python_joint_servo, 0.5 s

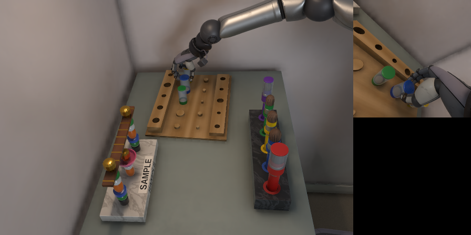R joints 101 42 52 53 -81 -36 26, 671 -346 68, 0 0 -100, 98 -20 0, 28, tips 13 19 104, 19 60 105, 5 60 105, -8 34 54. Torso joints 732. Base. Camera 475 486 687, 21 -70 -68, -98 -19 -10
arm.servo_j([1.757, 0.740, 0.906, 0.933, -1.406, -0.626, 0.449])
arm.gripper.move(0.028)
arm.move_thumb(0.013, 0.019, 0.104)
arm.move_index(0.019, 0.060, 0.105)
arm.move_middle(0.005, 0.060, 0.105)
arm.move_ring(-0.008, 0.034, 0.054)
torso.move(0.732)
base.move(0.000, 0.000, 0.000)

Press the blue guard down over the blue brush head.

arm.servo_j([1.879, 0.772, 0.879, 1.029, -1.426, -0.698, 0.484])
arm.gripper.move(0.013)
arm.move_thumb(0.013, 0.026, 0.103)
arm.move_index(0.019, 0.057, 0.105)
arm.move_middle(0.005, 0.056, 0.104)
arm.move_ring(-0.008, 0.034, 0.050)
